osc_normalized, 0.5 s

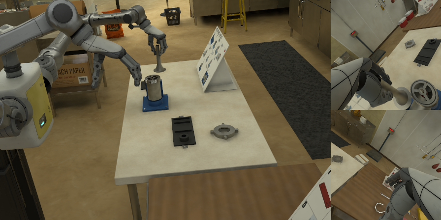R 523 -425 1390, 0 0 -100, 100 0 0, 104, tips 9 -10 133, 25 112 135, 7 113 135, -11 113 131. L 616 504 1158, 0 1 -100, -92 38 1, 12, tips 16 -34 134, 26 -63 135, 7 -61 135, -11 -47 60. Base. Camera 694 -1438 1794, -3 89 -45, 100 -1 -10

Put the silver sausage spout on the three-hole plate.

[-0.002, -0.004, -0.001, 0.000, 0.000, 0.000, -1.00, 0.000, 0.000, 0.000, 0.000, 0.000, 0.000, 0.000, 0.000, 0.000, 0.000, 0.000, 0.000, -0.229, -0.337, 0.011, 0.000, -0.006, -0.064, 1.00, 0.000, 0.000, 0.000, 0.000, 0.000, 0.000, 0.001, -0.001, 0.008, 0.000, 0.000, 0.000, 0.000, 0.000, 0.000]
